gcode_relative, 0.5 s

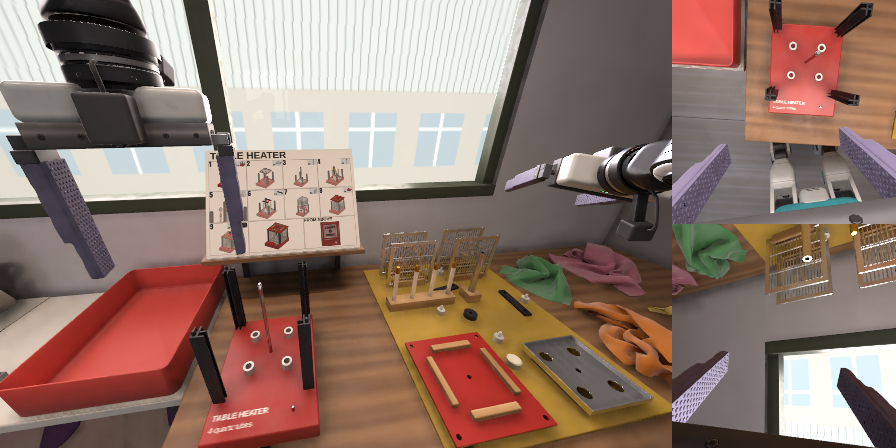R 444 -635 395, 75 -52 -41, 62 77 15, 128. L 436 64 394, 0 0 -100, 0 -100 0, 128. Base. Head -21 24. Camera 157 -32 530, 86 -32 -40, -35 -94 0

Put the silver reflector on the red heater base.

T1 G91 G1 X-89.9 Y-55.8 Z9.0 A29.2 B-5.0 C-41.2 S128.0
